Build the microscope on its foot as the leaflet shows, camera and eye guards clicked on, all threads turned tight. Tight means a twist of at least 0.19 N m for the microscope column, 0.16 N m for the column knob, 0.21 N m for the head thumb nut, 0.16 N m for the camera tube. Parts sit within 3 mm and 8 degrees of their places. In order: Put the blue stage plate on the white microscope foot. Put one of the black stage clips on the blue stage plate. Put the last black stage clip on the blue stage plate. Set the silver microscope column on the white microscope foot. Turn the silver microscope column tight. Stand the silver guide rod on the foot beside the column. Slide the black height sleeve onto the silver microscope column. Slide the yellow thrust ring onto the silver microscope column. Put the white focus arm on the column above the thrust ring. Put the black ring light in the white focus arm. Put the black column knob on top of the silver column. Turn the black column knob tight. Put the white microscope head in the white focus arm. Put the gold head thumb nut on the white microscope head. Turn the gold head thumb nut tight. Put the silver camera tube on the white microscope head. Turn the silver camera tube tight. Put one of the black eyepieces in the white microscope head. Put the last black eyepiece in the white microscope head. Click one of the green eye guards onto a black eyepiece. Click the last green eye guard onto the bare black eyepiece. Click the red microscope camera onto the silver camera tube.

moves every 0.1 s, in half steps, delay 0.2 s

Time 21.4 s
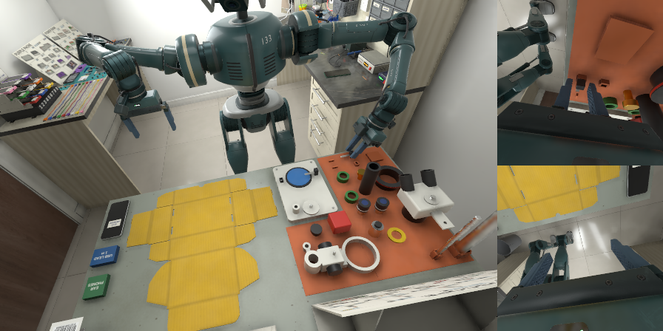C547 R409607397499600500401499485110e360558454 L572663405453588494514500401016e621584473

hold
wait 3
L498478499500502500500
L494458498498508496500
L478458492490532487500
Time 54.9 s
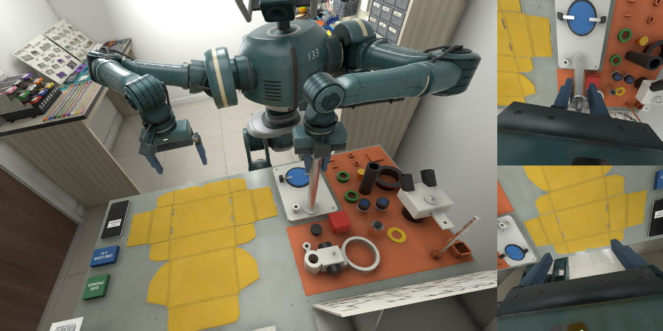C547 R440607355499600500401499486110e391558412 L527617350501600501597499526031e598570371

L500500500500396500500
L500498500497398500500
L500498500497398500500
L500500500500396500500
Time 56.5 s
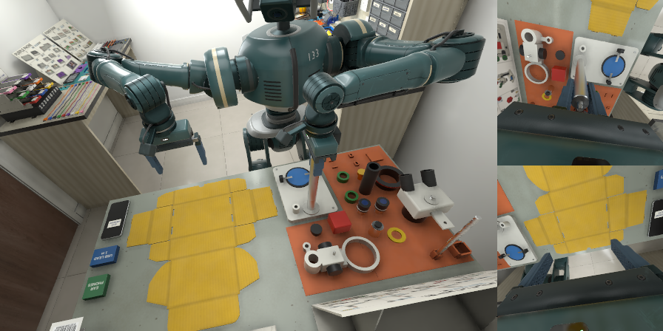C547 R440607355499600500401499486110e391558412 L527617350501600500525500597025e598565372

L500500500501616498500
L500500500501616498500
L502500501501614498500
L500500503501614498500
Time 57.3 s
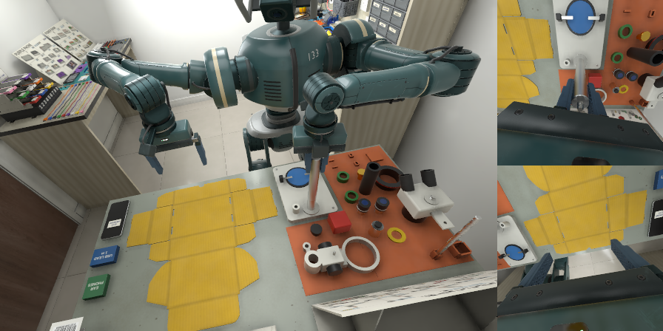C547 R440607355500600500401499486110e391558412 L526617350500600500595500470024e598572371

hold
hold
L503500500498504499500
hold
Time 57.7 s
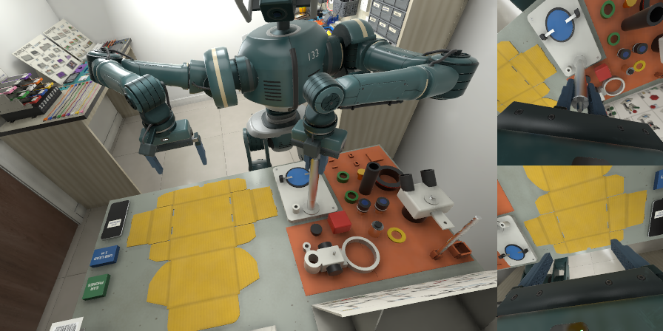C547 R440607355499600500401499486110e391558412 L526617350500600501583500444025e598573370

hold
L503500500501502498510
L503500500501502498508
hold
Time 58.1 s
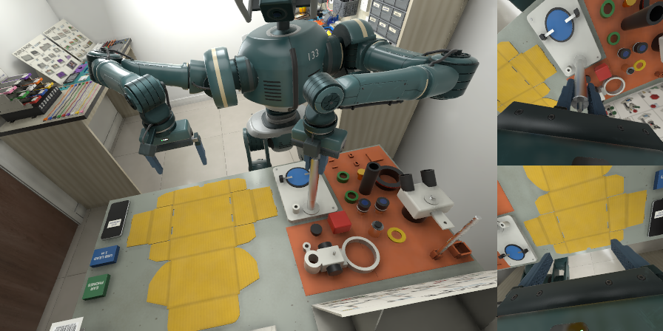C547 R440607355499600500401499486110e391558412 L527617350500600501582500443030e598573370

hold
hold
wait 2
L500476500
L500450500
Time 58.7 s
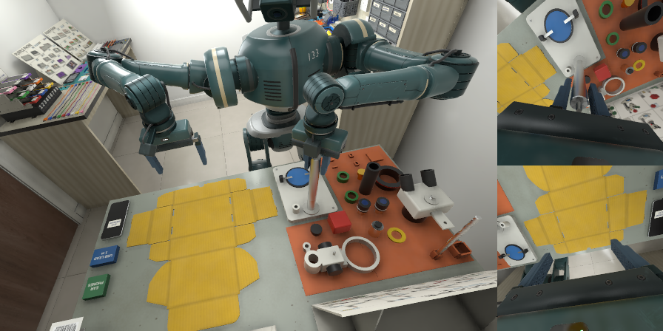C547 R440607355499600500401499486110e391558412 L527617350501600501582500442033e598573370

L500436500e494444511
L504436498500498500500e500438516
L529444483500484500500
L560458466500470500500e534468522
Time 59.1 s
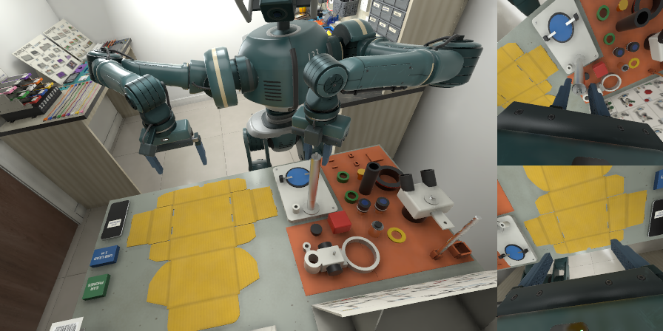C547 R440607355499600500401499486110e391558412 L527605350501600501582500443033e597563372

L586478451500462500500e549470529
L600492442500460500500
L608500438498460499500
L611502435498458499497
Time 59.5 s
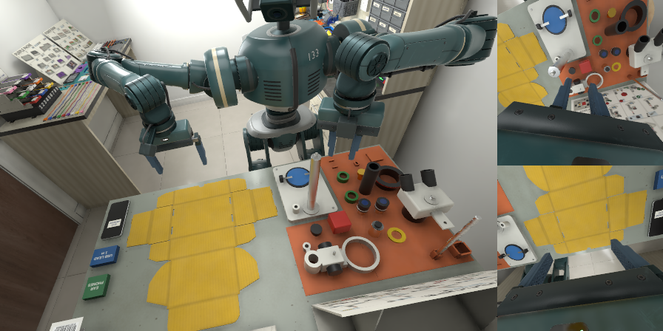C547 R440607355500600500401499486110e391558412 L547599338501600501595500470033e607558378

L610500437500458500500
L610502437500460500500
L607510437498460499500
L603518439498458499500
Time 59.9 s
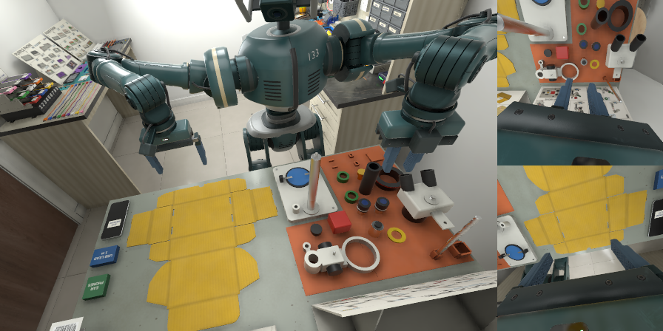C547 R440607355500600500401499486110e391558412 L568599326500600501600500497030e615561381

L602532440498458499500
L595546445498462499500
L577546454498468499500
L555538467498476499500
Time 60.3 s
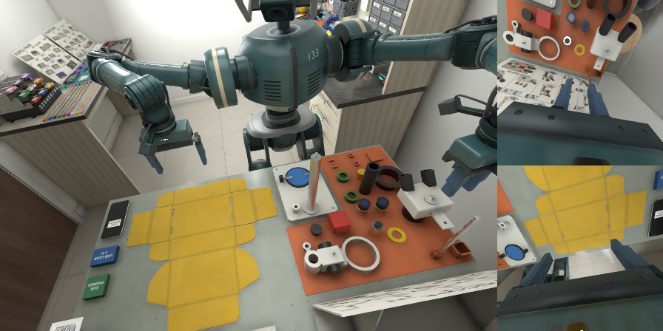C547 R440607355499600500401499486110e391558412 L590605313500600501596499528030e618565381

L528530481498488499500
L508522493498496499500
L500512497
hold
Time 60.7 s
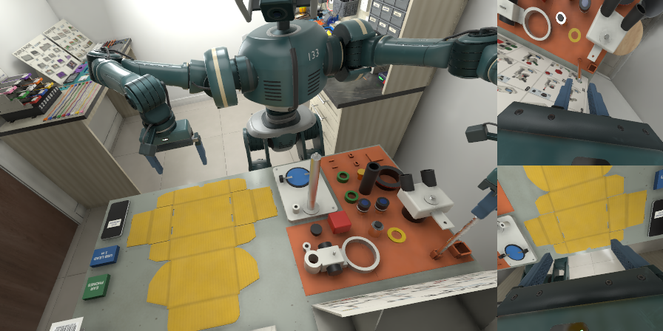C547 R440607355499600500401499486110e391558412 L598613309501600500592499539030e617568380

hold
hold
hold
L500514500
L500530500e504506501
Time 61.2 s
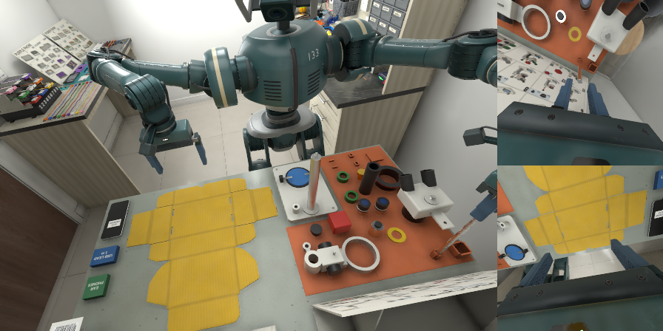C547 R440607355499600500401499486110e391558412 L598613308501600500592499539030e617569380

L500538500
L498536499
L498530499
L500520500
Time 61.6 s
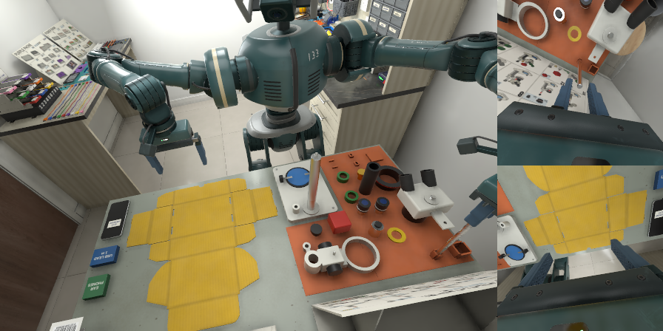C547 R440607355499600500401499486110e391558412 L598621308501600500592499539030e618571380

L500510500
hold
hold
L500500500502500501471
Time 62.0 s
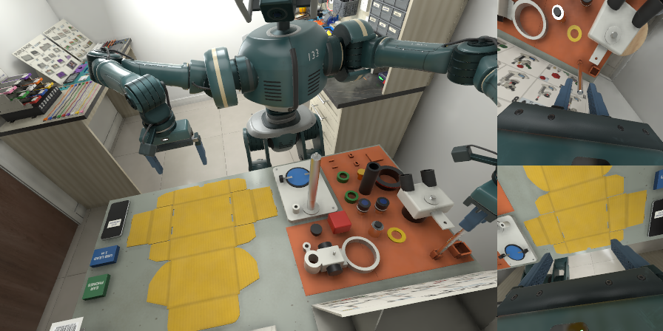C547 R440607355499600500401499486110e391558412 L598623308501600500592499539030e619572380

hold
L500500500500500500500
hold
hold
hold
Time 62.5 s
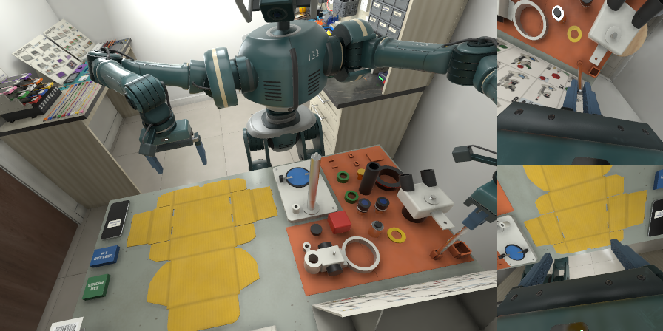C547 R440607355499600500401499486110e391558412 L598623308500600501592499539009e619572380

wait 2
L500476500
L497452500
L484442500500504500500
L464442500500508500500
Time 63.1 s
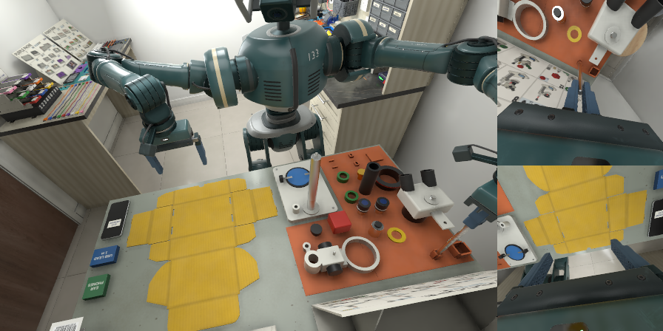C547 R440607355499600500401499486110e391558412 L598620308500600501592499539009e618570380

L433444497500516500500
L402448498500524500500
L390458507500526500500
L390466519500526500500
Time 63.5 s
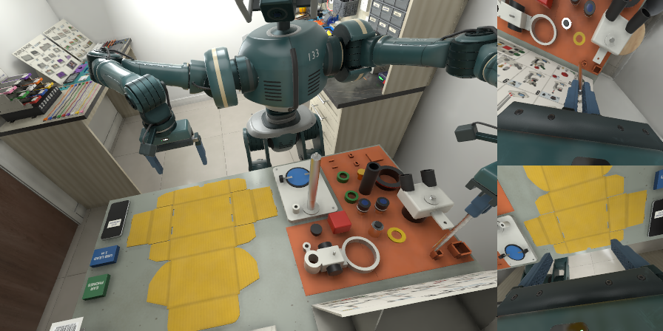C547 R440607355499600500401499486110e391558412 L587607308501600501595499530009e610565377

L393476537500526500500
L396486553500526500500
L399494565500526500500
L400498571502526501500e487486500
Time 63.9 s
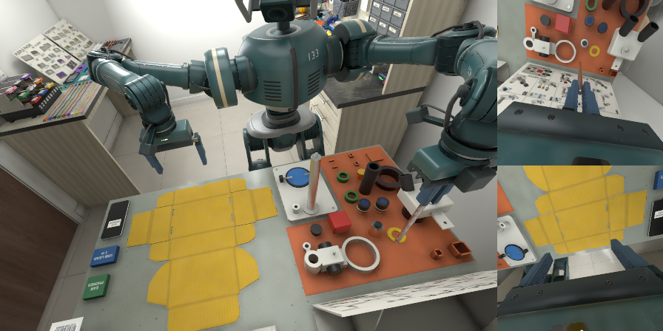C547 R440607355499600500401499486110e391558412 L560601316501600500600499508009e603561375

L400500571502526501500
L400500571500526500500
L398500572500526500500
L398500572500526503500
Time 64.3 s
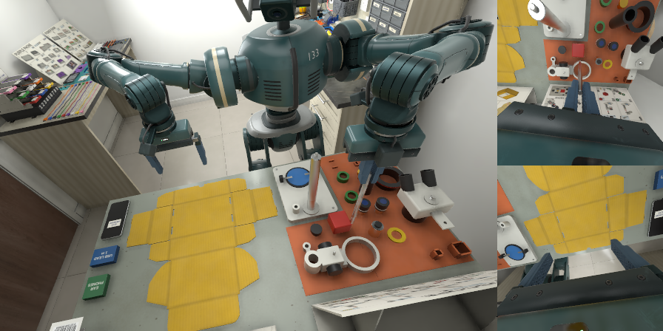C547 R440607355499600500401499486110e391558412 L538601331501600500599499488009e598559374

L404504569500526503500
L414510562500524500500
L446530539500520500500
L478546515502516501500
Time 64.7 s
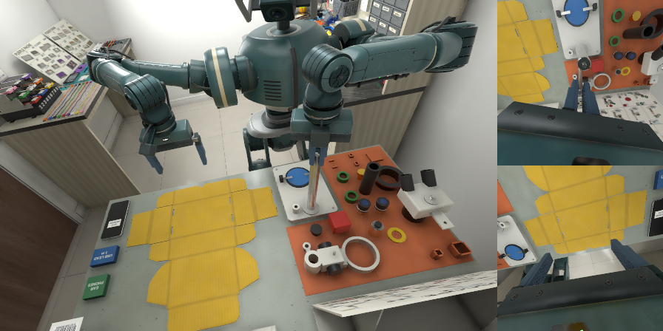C547 R440607355499600500401499486110e391558412 L518602346501600500595499469009e587558372

L497544503
L501528498500502500500
L501512498
hold
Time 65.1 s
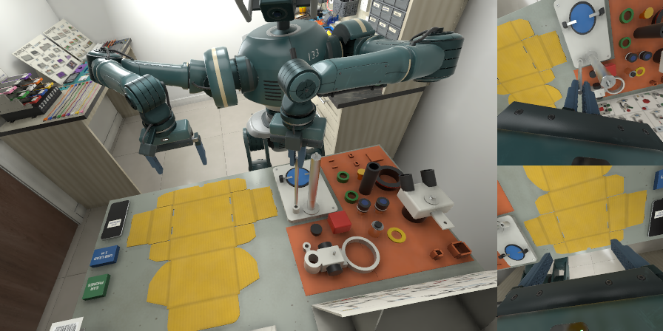C547 R440607355499600500401499486110e391558412 L515610348500600500593500462009e586562370

L502500501
hold
L500500500
L498504499
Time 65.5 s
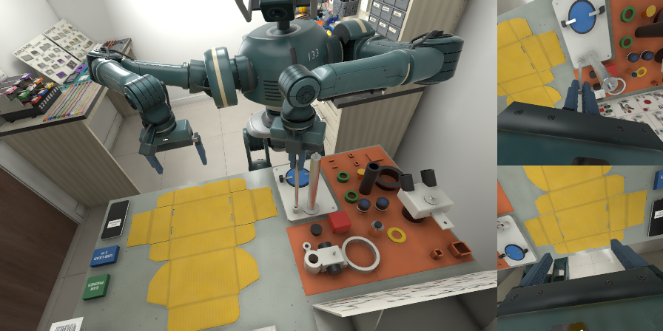C547 R440607355499600500401499486110e391558412 L515611349500600500593500462009e586562370

L497510500
L499512502
L499512502
L500506500
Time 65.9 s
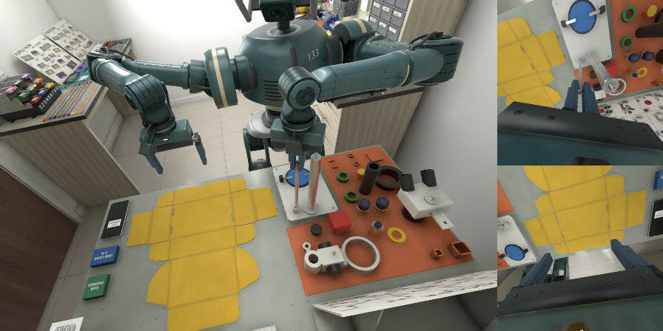C547 R440607355499600500401499486110e391558412 L514612349501600500593500462009e586563370

hold
hold
L500508500
L500518500
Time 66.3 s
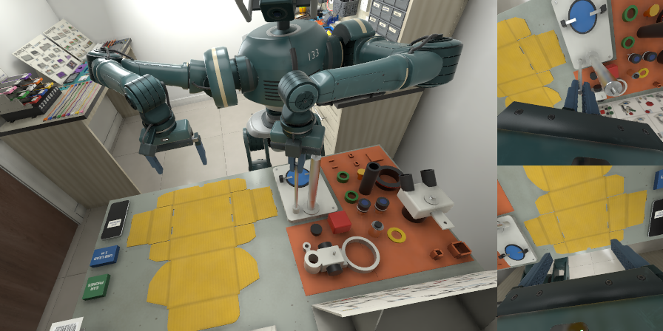C547 R440607355499600500401499486110e391558412 L514614349500600500593500462009e586564370

L500520500
L500518500
L500514500
L500510500
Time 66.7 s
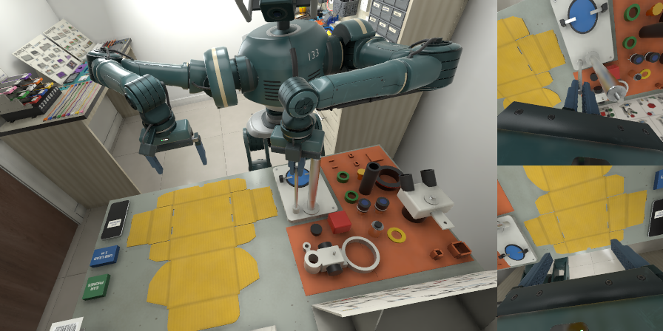C547 R440607355499600500401499486110e391558412 L514618349500600500593500462009e587566369

L500506500e497496500
hold
hold
L500504500500500500510
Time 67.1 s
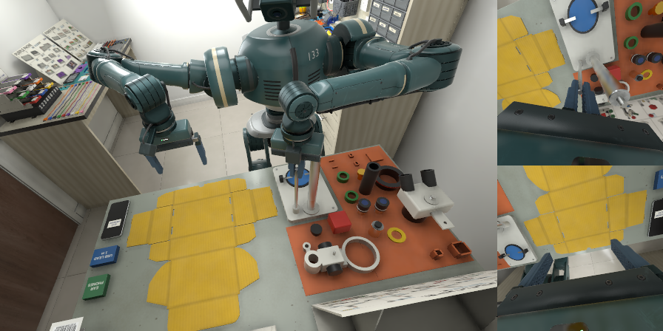C547 R440607355499600500401499486110e391558412 L514619349500600500593500462009e587565369

L500504500500500500508
hold
hold
hold
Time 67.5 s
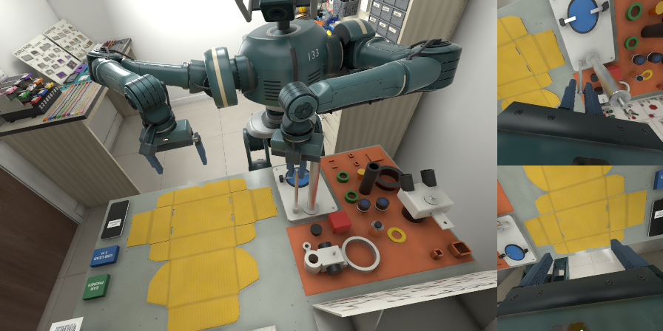C547 R440607355499600500401499486110e391558412 L514619349501600500593500462017e587566369

hold
L500500500500500500483
hold
hold
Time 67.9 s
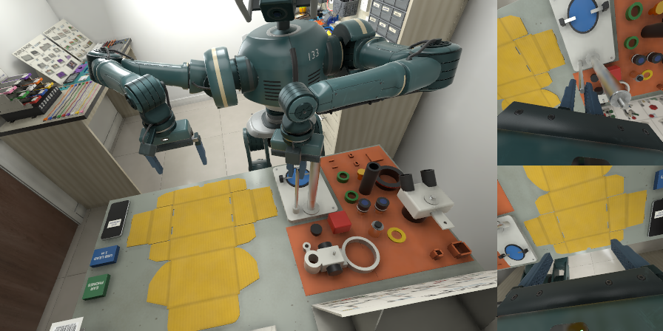C547 R440607355499600500401499486110e391558412 L514619349500600500593500462010e587566369

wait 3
L500500497
L498502496503500500500
L499502494503500500500
L498502496503500500500
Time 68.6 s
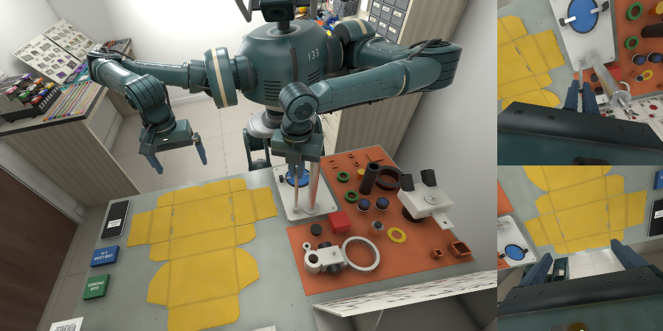C547 R440607355499600500401499486110e391558412 L514619348501600501593500463009e586566369

L500504497
hold
hold
L500502500
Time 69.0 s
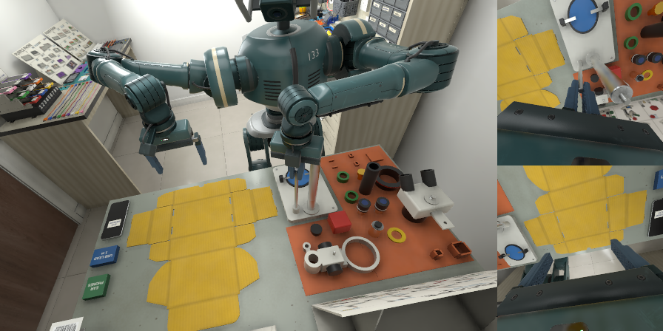C547 R440607355499600500401499486110e391558412 L514619348501600503593500463009e585566369

L500500500500500500510
L500500500500500500508
hold
hold
hold
